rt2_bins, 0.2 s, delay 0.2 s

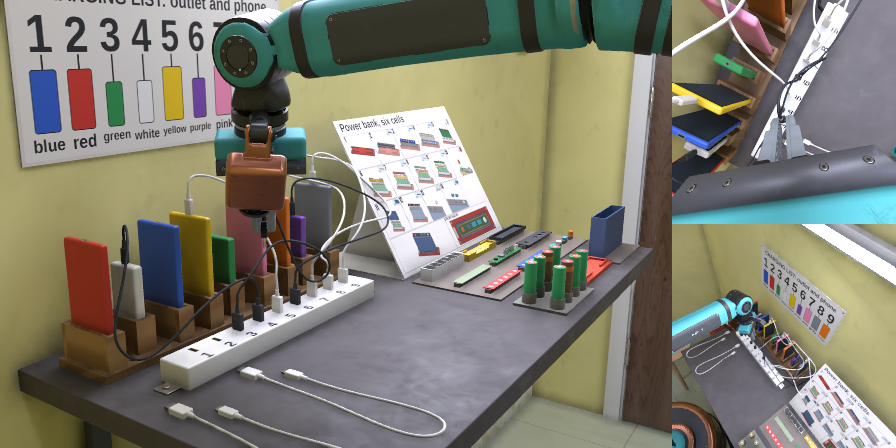R 674 195 169, 16 -13 -98, -63 -78 0, 8. Base. Camera -55 753 384, 71 -67 -23, -69 -73 -1

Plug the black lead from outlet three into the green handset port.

0 152 127 127 117 111 129 255 128 128 128
